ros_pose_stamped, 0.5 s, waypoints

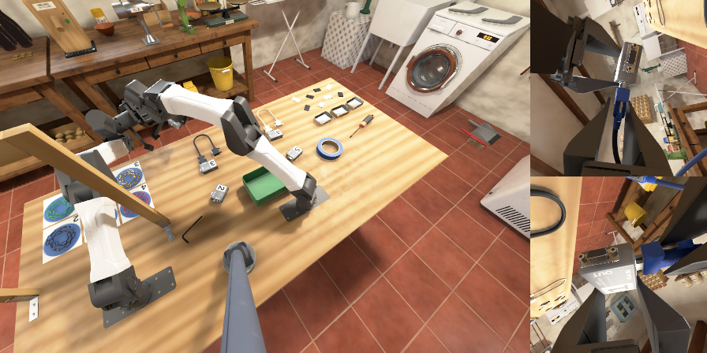R 582 -33 158, 75 -48 -46, 66 59 46, 44. L 600 34 165, 12 -98 16, 58 -6 -81, 24. Camera -100 -34 630, 46 -26 -85, -49 -87 0
right_pose: {position: {x: 0.5818, y: -0.0326, z: 0.1583}, orientation: {x: 0.454, y: 0.725, z: -0.005, w: 0.518}}
right_gripper: {position: 0.0442}
left_pose: {position: {x: 0.5999, y: 0.0344, z: 0.1652}, orientation: {x: 0.156, y: 0.631, z: -0.711, w: 0.269}}
left_gripper: {position: 0.0239}

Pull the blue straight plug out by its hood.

right_pose: {position: {x: 0.5815, y: -0.0318, z: 0.1586}, orientation: {x: 0.454, y: 0.725, z: -0.005, w: 0.518}}
right_gripper: {position: 0.0394}
left_pose: {position: {x: 0.6017, y: 0.0349, z: 0.1650}, orientation: {x: 0.150, y: 0.633, z: -0.712, w: 0.265}}
left_gripper: {position: 0.0092}
